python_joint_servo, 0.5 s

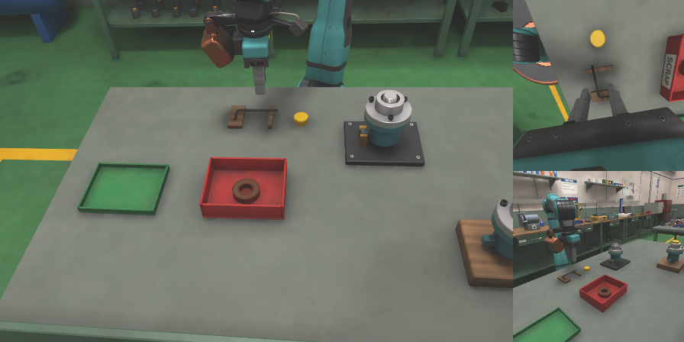R joints 17 -23 120 1 82 65, 407 -106 94, 0 1 -100, 99 12 0, 32. Camera 1178 55 662, -67 -16 -73, -16 98 -7
arm.servo_j([0.305, -0.396, 2.100, 0.012, 1.439, 1.143])
arm.gripper.move(0.032)

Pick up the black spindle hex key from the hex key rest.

arm.servo_j([0.382, -0.387, 2.151, 0.001, 1.380, 1.117])
arm.gripper.move(0.029)
